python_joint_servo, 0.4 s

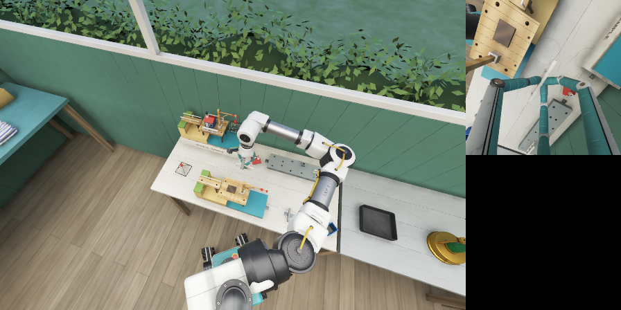R joints 91 58 -87 105 -89 93 -97, 476 -232 207, -1 0 -100, 81 -59 -1, 2, tips 0 -10 199, 5 4 199, -4 4 199. Torso joints 391. Base. Camera 57 -31 1100, 48 -15 -86, -31 -95 0
arm.servo_j([1.590, 1.008, -1.519, 1.830, -1.556, 1.625, -1.689])
arm.gripper.move(0.002)
arm.move_thumb(0.000, -0.010, 0.199)
arm.move_index(0.005, 0.004, 0.199)
arm.move_middle(-0.004, 0.004, 0.199)
torso.move(0.391)
base.move(0.000, 0.000, 0.000)

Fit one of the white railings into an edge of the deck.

arm.servo_j([1.602, 0.798, -1.515, 1.934, -1.538, 1.627, -1.374])
arm.gripper.move(0.000)
arm.move_thumb(0.000, 0.000, 0.195)
arm.move_index(-0.007, -0.004, 0.193)
arm.move_middle(0.007, -0.004, 0.193)
torso.move(0.393)
